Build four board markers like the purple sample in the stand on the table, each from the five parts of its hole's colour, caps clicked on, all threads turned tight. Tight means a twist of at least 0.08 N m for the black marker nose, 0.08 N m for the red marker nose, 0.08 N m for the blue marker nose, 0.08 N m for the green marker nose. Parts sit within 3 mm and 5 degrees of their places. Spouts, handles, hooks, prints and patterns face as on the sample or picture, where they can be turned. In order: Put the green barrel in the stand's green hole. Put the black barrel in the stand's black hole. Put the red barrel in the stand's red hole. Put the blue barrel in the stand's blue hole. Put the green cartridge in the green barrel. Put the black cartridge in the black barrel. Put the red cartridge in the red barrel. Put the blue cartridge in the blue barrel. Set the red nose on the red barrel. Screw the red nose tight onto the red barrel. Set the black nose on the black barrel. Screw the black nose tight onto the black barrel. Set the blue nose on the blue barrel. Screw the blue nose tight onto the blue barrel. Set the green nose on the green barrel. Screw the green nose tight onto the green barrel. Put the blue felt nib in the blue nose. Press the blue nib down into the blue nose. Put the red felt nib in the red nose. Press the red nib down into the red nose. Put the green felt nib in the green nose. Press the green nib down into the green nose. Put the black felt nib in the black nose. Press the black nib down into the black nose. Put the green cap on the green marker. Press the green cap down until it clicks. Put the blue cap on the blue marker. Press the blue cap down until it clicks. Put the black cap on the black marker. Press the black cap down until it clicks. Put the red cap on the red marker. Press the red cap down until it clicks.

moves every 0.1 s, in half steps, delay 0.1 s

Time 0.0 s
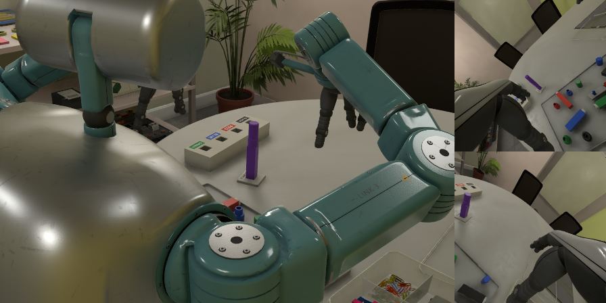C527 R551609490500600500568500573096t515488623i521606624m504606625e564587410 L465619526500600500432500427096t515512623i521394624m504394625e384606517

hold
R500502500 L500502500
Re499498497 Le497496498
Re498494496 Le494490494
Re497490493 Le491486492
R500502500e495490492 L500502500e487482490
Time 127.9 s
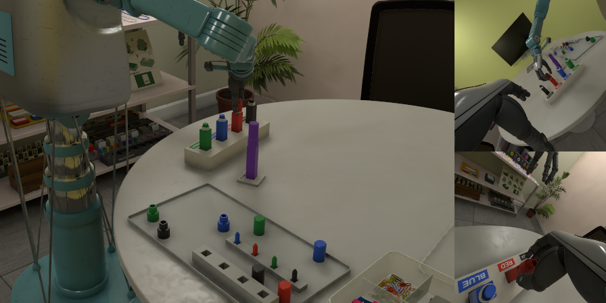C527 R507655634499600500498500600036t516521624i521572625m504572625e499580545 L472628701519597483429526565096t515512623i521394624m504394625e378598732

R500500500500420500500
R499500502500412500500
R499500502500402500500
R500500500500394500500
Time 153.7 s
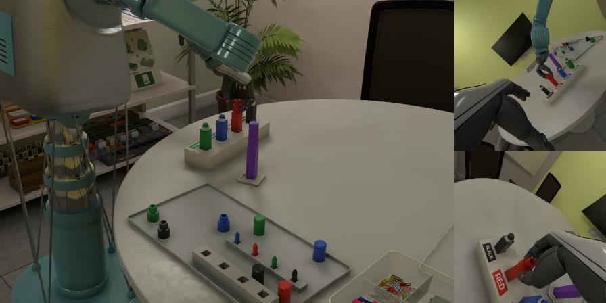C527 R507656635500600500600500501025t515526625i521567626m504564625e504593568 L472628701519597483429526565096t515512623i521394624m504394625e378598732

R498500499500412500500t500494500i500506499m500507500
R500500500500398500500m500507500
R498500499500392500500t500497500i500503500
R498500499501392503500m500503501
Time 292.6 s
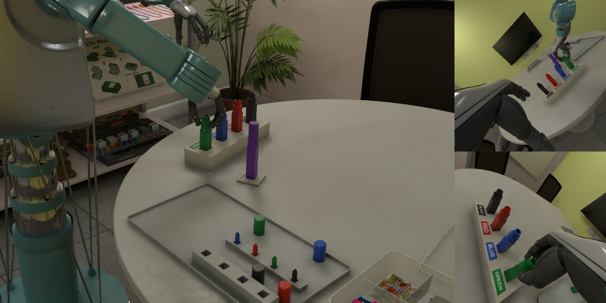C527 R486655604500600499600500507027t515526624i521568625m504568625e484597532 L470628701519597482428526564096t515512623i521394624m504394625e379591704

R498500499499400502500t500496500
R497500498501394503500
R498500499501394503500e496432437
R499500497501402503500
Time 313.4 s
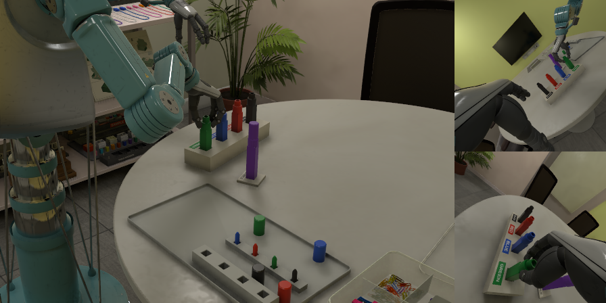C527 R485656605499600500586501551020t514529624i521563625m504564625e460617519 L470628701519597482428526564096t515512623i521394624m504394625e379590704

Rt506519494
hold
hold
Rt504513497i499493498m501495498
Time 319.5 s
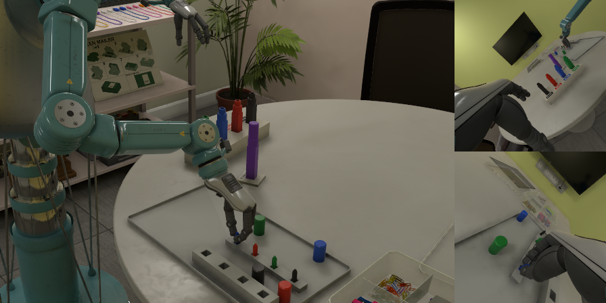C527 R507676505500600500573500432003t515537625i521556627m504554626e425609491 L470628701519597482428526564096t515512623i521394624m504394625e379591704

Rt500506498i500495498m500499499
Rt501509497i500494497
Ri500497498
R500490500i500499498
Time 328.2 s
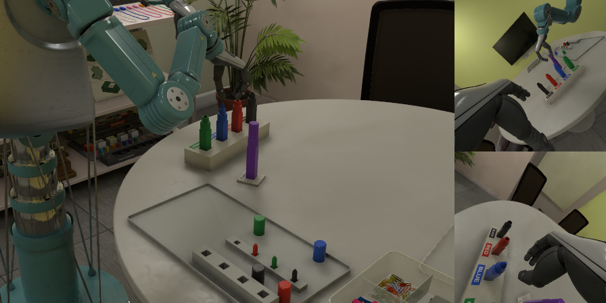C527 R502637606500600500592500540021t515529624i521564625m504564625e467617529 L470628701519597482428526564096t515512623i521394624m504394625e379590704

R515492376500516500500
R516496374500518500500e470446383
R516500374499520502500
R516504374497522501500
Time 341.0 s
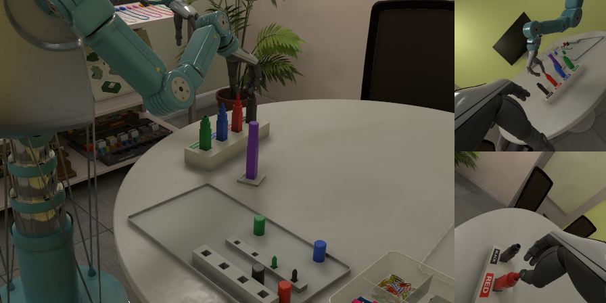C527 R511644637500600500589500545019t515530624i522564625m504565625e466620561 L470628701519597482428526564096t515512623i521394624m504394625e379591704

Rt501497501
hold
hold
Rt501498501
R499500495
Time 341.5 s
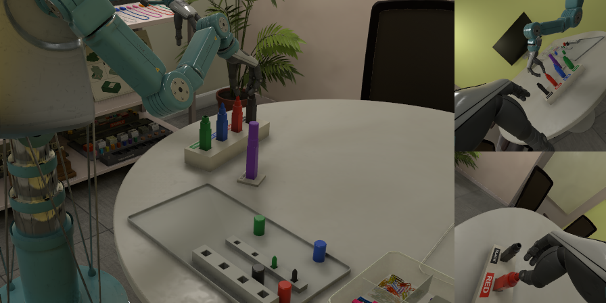C527 R511645637500600500589500545021t515529624i522564625m504565625e465620561 L470628701519597482428526564096t515512623i521394624m504394625e379591704

R499480490
R504466467500502500500
R507464431500504500500t500501500
R509474398500504500500
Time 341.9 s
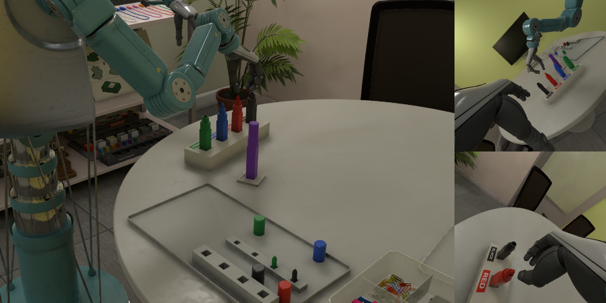C527 R512639629500600500590500544022t516527625i522564625m504565625e467620555 L470628701519597482428526564096t515512623i521394624m504394625e379591704

R511482378500506500500
R512488369500508500500e493492385
R513492367499508502500
R514496366499508502500
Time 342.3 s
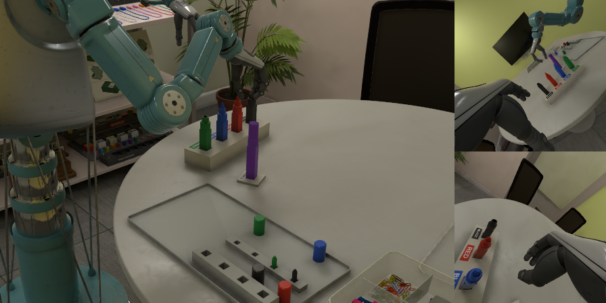C527 R514636602500600500592500540021t516528625i522564625m504565625e465619531 L470628701519597482428526564096t515512623i521394624m504394625e379591704

R514500366500508500500
R511504366500510500500
R511506366499510502500
R513508367497510501500
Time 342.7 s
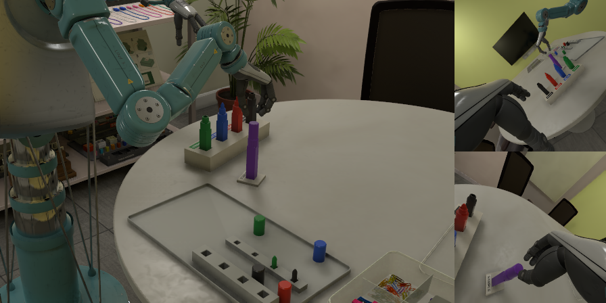C527 R517637573500600501594500534021t516528625i522564625m504565625e455613508 L470628701519596482428526564096t515512623i521394624m504394625e379591704

R514510366498510499500e432484435
R514514366498510499500e427492451
R514516366499512502500
R514518366497512501500
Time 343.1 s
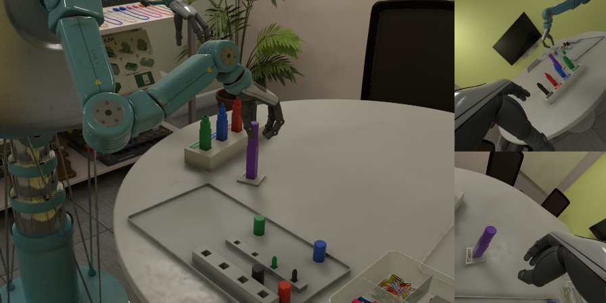C527 R520639545500600501596500527021t516528625i522564625m504565625e440610496 L470628701519596482428526564096t515512623i521394624m504394625e379590704

R513524367498510499500
R512528369498510499500
R512532369500510500500
R513540372500508500500
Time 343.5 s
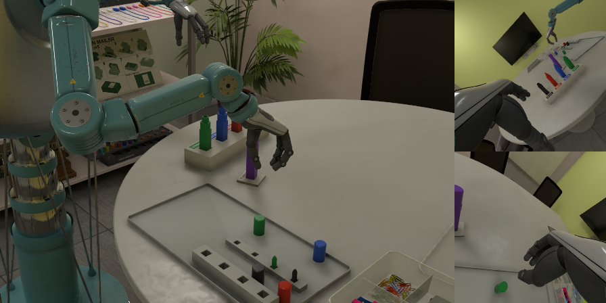C527 R522645517500600501598500520021t516528625i522564625m504565625e430608492 L470628701519597482428526564096t515512623i521394624m504394625e379591704

R512548374498508499500
R510558384497508501500
R509566400498508499500
R508568425498506499500
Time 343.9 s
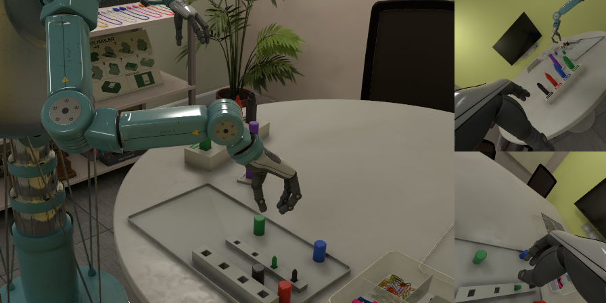C527 R524657492500600501599500514021t516528625i522564625m504565625e430608491 L470628701519597482428526564096t515512623i521394624m504394625e379590704

R505562454
R502550478
R501538491500502500500
R499526497500502500500
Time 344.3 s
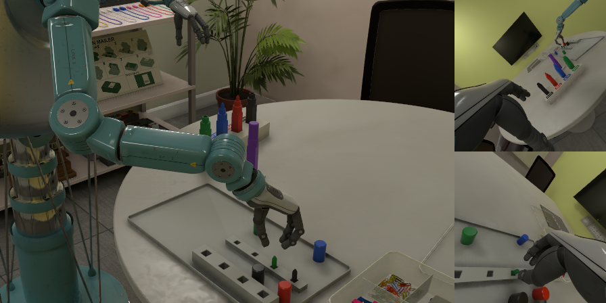C527 R525668485500600500599500513021t516528625i522564625m504565625e432610493 L470628701519597482428526564096t515512623i521394624m504394625e379590704

R501512498
hold
hold
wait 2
R499508502
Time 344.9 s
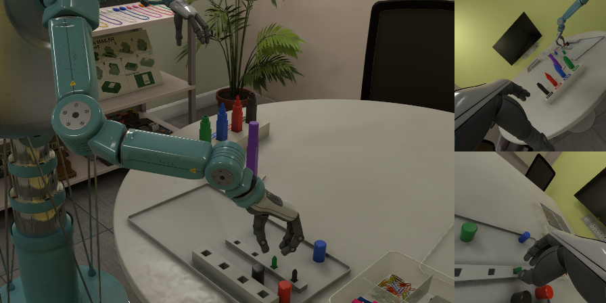C527 R525670485500600500599500512021t516528625i522564625m504565625e432610494 L470628701519597482428526564096t515512623i521394624m504394625e379590704

R499518502
R499524502
R502524501
R500522500
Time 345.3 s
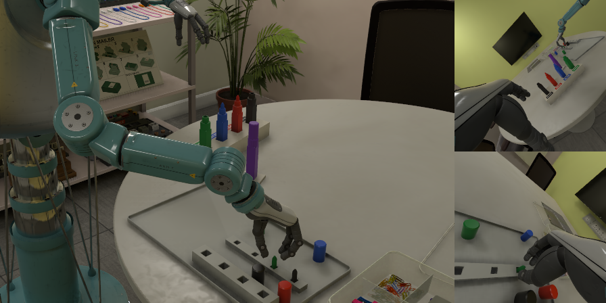C527 R525674485500600500599500512021t516528625i522564625m504565625e433612495 L470628701519597482428526564096t515512623i521394624m504394625e379590704

R500516500
R500508500
hold
hold
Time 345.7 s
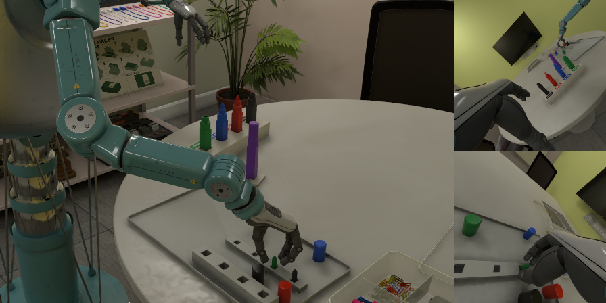C527 R525677485500600500599500512021t516528625i522564625m504565625e434612496 L470628701519597482428526564096t515512623i521394624m504394625e379590704

Rt500505499i499497500m500498500
Rt500507499i499495500m500495500
Ri500495500
Rt499504500i500494500m500495500
Rt499503500i500494500m500495500
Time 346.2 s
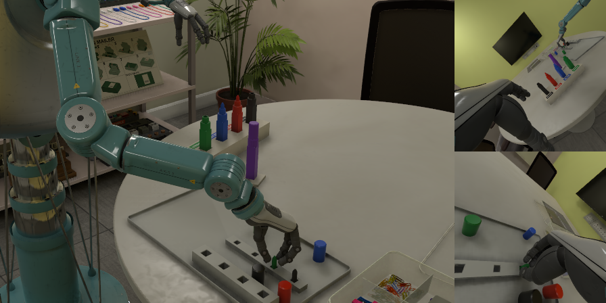C527 R525677485500600500599500512009t515535624i521558626m504560625e434612496 L470628701519597482428526564096t515512623i521394624m504394625e379590704

Rt500503500i500494500m500495500
Rt500504500i500494499m500495500
Rt500499500i500499499m500495500
Rt500502499i500497499m501500500
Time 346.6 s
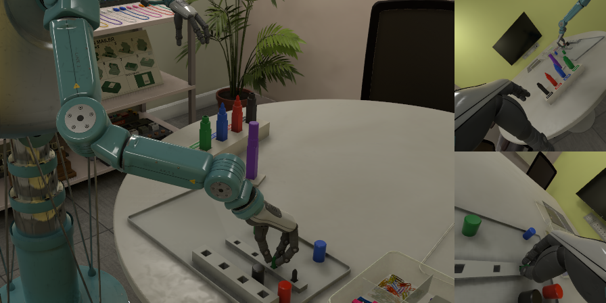C527 R525676485500600500599500512003t515536625i521554626m504554626e434612496 L470628701519597482428526564096t515512623i521394624m504394625e379590704

Rt501507498i499495498m501500499
Rt501509497i499493498
Rm500498499
R500498500t501507498i500494498
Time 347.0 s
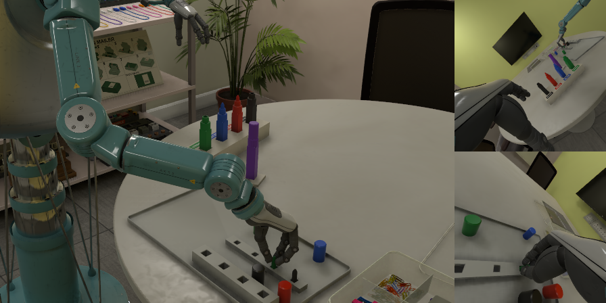C527 R525676485500600500599500512002t515538624i521553626m504555625e434612496 L470628701519597482428526564096t515512623i521394624m504394625e379590704

R500484500
R498466503
R493444524500496500500
R484432549500494500500
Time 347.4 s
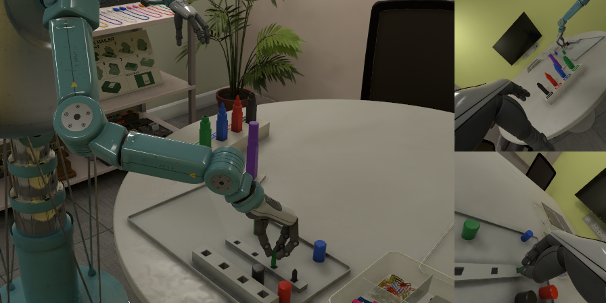C527 R524668488500600500599500514001t515537624i522553626m504554625e431611494 L470628701519597482428526564096t515512623i521394624m504394625e379590704

R474432578501490498500
R465442600501488498500t502508498i499494498
R461452614501486498500t502510497m500497498
R460460619501486498500i499493498
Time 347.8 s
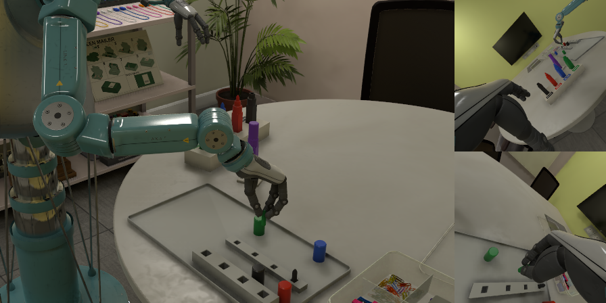C527 R518657507501600500598499521001t515538624i521553626m504554625e423611493 L470628701519597482428526564096t515512623i521394624m504394625e379590704

R459464620503484499500i499492497
R459468620503482499500t501510497m500497499
R461470621503482499500
R460472623501482498500
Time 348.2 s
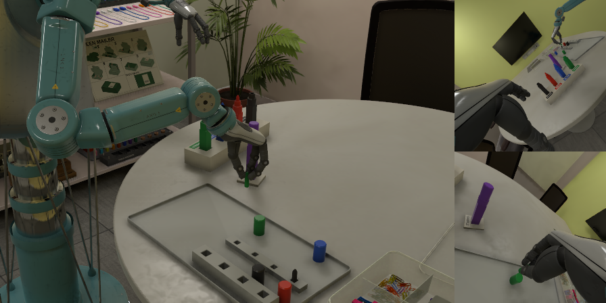C527 R509649533503600501594497533000t515538624i521553626m504554625e420614495 L470628701519597482428526564096t515512623i521394624m504394625e379590704

R458476622501482498500
R458478622503480499500
R460478623503482499500
R460480623501482498500
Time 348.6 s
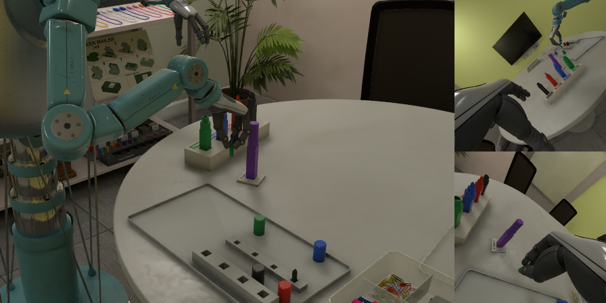C527 R500644559504600502589496545000t515538624i521553626m504554625e426618500 L470628701519597483428526564096t515512623i521394624m504394625e379590704

R458482622501482498500
R458484622503484499500
R459486620503486499500
R462490615503488499500
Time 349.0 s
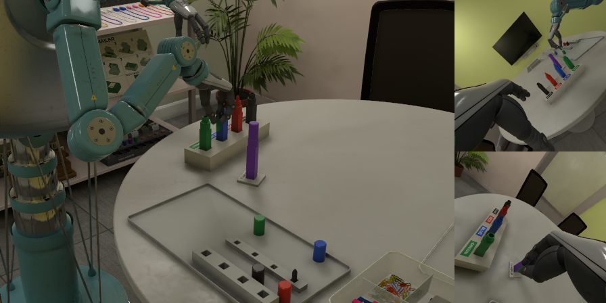C527 R492641585505600503583494555000t515538624i521553626m504554625e437625513 L470628701519597483428526564096t515512623i521394624m504394625e379590704

R466494599502490501500
R474498578500492500500
R482506552
R487512532t502509497i499494498
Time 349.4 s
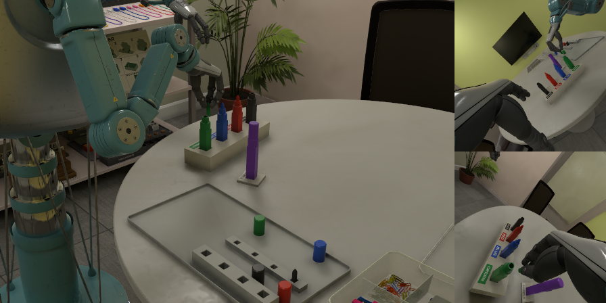C527 R486641603505600503580494559000t515538624i521553626m504554625e442630527 L470628701519597482428526564096t515512623i521394624m504394625e379590704

R493510515502498501500t502508498i499495498m500498499
Rt501507498
hold
R500500500
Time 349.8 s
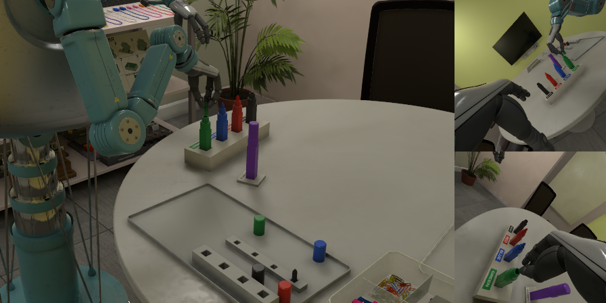C527 R485642604505600504580494560001t515538624i521553626m504554625e442630528 L470628701519597482428526564096t515512623i521394624m504394625e379590704

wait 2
R500500500501500503500
R500500500502500508500
R500500500501500510500
R500502500501500505500
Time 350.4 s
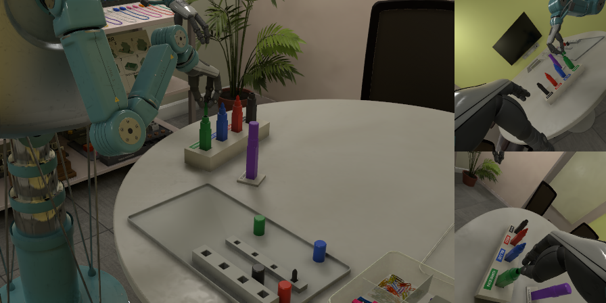C527 R485642604501600504580496560001t515538624i521553626m504554625e442630529 L470628701519597482428526564096t515512623i521394624m504394625e379590704

R500504500
R500506500
R500508500
R500510500
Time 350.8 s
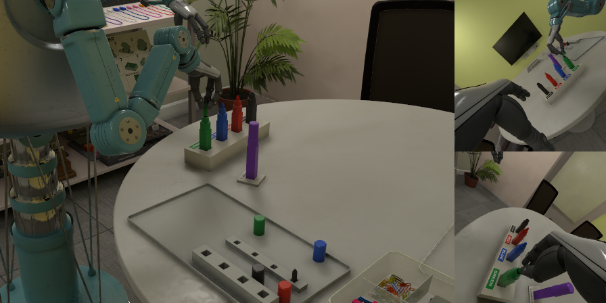C527 R485643604500600505580497560001t515538624i521553626m504554625e442630528 L470628701519597482428526564096t515512623i521394624m504394625e379590704

R500510500
R500510500
R500510500
R500508500t501508497i500494498
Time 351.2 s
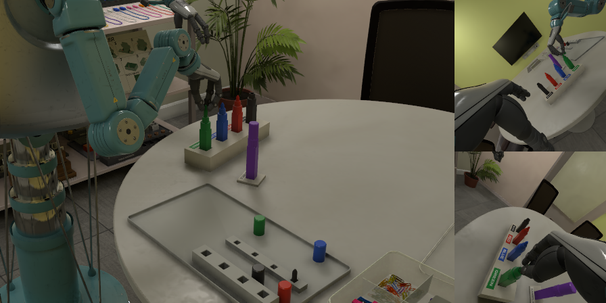C527 R485644605500600505580497560001t515538624i521553626m504554625e441630528 L470628701519597482428526564096t515512623i521394624m504394625e379590704

R500500500t501510496i500493497
Ri499492497
Rt501510497m501497499
Ri499493498
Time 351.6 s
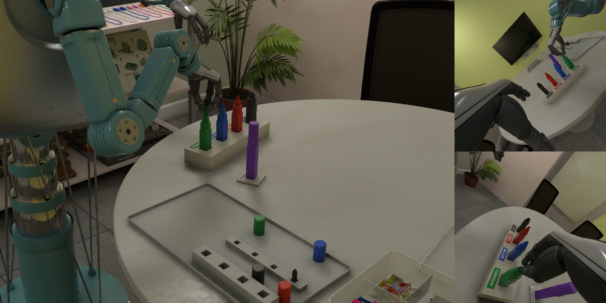C527 R485644605500600505580497560000t515538624i521553626m504554625e441630528 L470628701519597482428526564096t515512623i521394624m504394625e379591704

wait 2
R500502500t501508498i500494498m500497499
Rt500503499i500498499m500499499
Rt500499500i500501500m500501500
R500498500i499502500m500502500
R500488500t500498500i499502500m500502500
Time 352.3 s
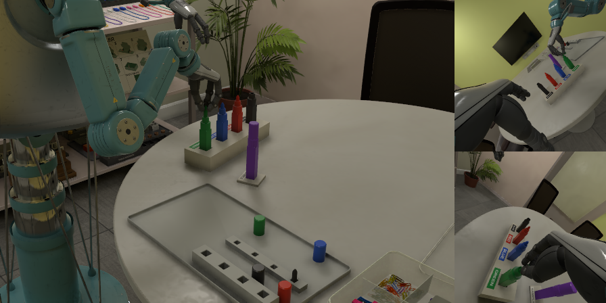C527 R485644605500600505580497560003t515537624i522554626m504555625e441630528 L470628701519597482428526564096t515512623i521394624m504394625e379590704

R500476500t500498500i500502500m500503500
R500470500t500495500i500506500m500505500
R500470500t500493500i500512499m500509500
R500482500t500495500i500513499m500509500
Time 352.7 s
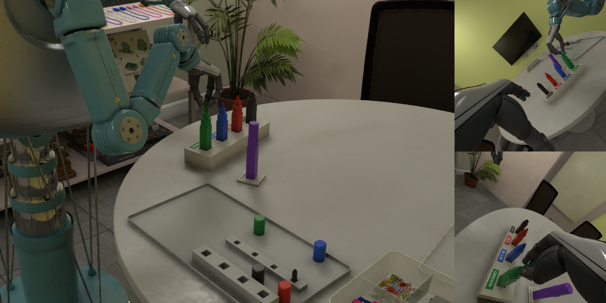C527 R485640605500600505580497560011t515533624i521559626m504560625e444630530 L470628701519597482428526564096t515512623i521394624m504394625e379590704

Ri500507499m500505500
R500500500i500499500m500501500
Rm500498500
hold
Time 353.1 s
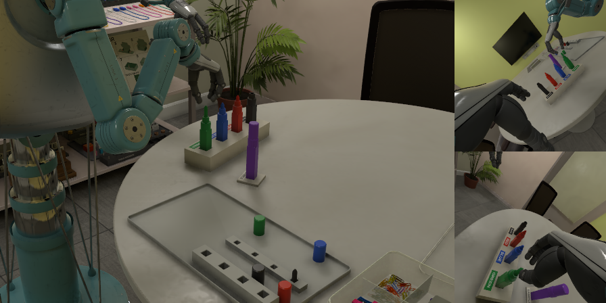C527 R485638604500600505580497560022t515529624i521566625m504566625e444630530 L470628701519597482428526564096t515512623i521394624m504394625e379590704

hold
R517504510495500501500
R530506520490500501500
R525508517491500499500
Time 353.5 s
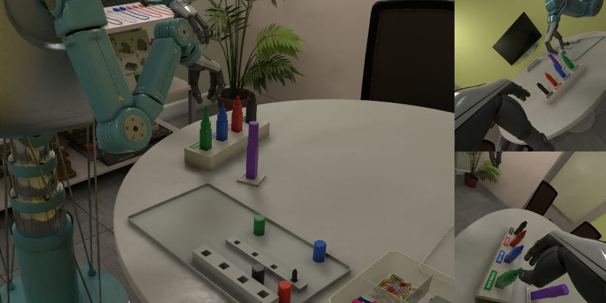C527 R487639606499600502580499560021t515529624i521565625m504564625e448630534 L470628701519597483428526564096t515512623i521394624m504394625e379590704

R509512505
R500510500
R498508499
R498508499
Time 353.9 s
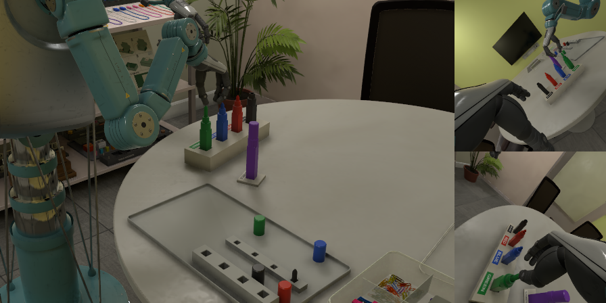C527 R489641607500600499580501560021t515529624i521565625m504564625e448630534 L470628701519597482428526564096t515512623i521394624m504394625e379590704

R498508499
R498512499
R500518500t501499500
R501522498
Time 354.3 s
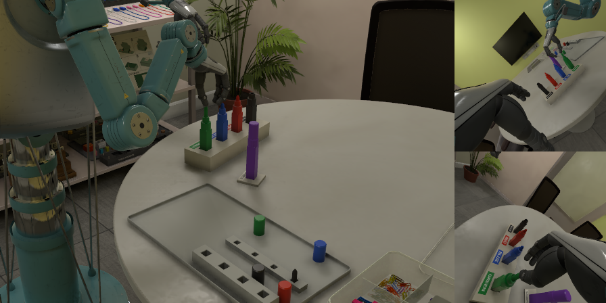C527 R489642607500600500580500560019t514530624i521565625m504564625e447630534 L470628701519597482428526564096t515512623i521394624m504394625e379590704

R499524497t501498501
R499524497t501497501
R500522500
R500516500t501497501
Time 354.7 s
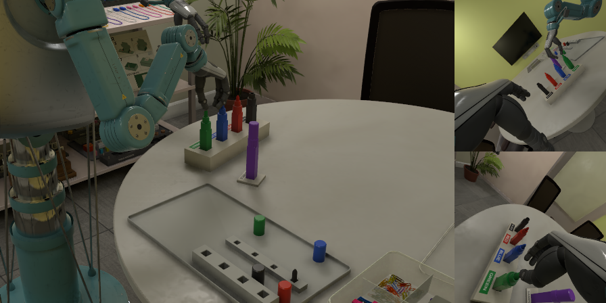C527 R489645607500600499580500560019t515530624i521565625m504564625e446630533 L470628701519597482428526564096t515512623i521394624m504394625e379591704

hold
hold
R502494492t501497501
R505476480500502500500
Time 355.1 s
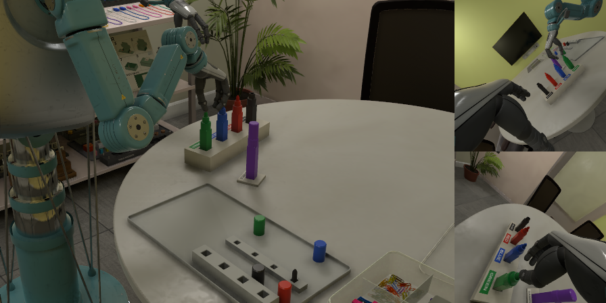C527 R489645606499600499580501560021t515529624i521565625m504564625e446630532 L470628701519597482428526564096t515512623i521394624m504394625e379591704

R514470450501506498500
R518480417500510500500t500501500
R523490390500516500500
R526496377500518500500
